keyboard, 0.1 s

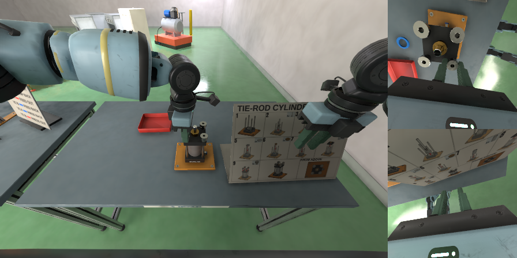R 311 283 224, -1 100 0, 100 1 -7, 26. L -27 328 297, 0 100 0, -9 0 -100, 25. Base. Head 0 45. Camera 503, 0 71 71, 100 0 0

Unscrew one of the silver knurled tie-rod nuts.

L> z10
